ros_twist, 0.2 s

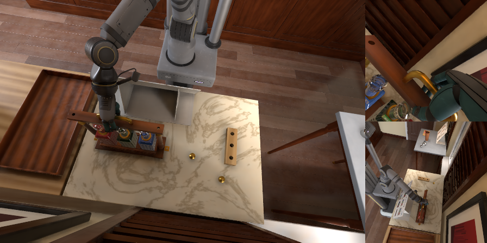R 516 -156 275, 0 -1 -100, 100 2 0, 26, tips 14 20 104, 20 59 105, 5 59 105. Base. Camera 705 44 802, -39 2 -92, -13 99 8

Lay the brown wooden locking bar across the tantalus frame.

twist: {linear: {x: -0.002, y: 0.000, z: -0.010}, angular: {x: 0.00, y: 0.00, z: 0.01}}
gripper: {position: 0.011}
thumb: {thumb_x: 0.000, thumb_y: 0.000, thumb_z: 0.000}
index: {index_x: 0.000, index_y: 0.000, index_z: 0.000}
middle: {middle_x: 0.000, middle_y: 0.000, middle_z: 0.000}
cmd_vel: {linear: {x: 0.000, y: 0.000}, angular: {z: 0.00}}
